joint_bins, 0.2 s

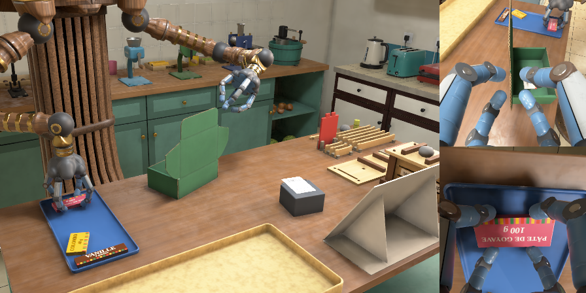R joints 86 61 -107 119 57 -90 5, 500 -404 25, 0 0 -100, 85 53 0, 75, tips 0 -47 178, 48 -2 177, -2 48 178, -49 2 178. L joints 62 67 -81 94 119 -68 71, 714 184 298, 7 -86 -50, -68 -41 61, 37, tips 0 28 179, 28 0 179, 0 -28 179, -27 0 179. Torso joints 368. Base. Camera 1764 -1063 807, -61 69 -39, 75 67 2

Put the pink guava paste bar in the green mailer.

128 131 133 133 133 123 130 78 128 128 128 128 128 128 128 128 128 128 128 128 128 128 128 128 128 128 128 48 128 128 128 128 128 128 128 128 128 128 128 128 128 128 128 128
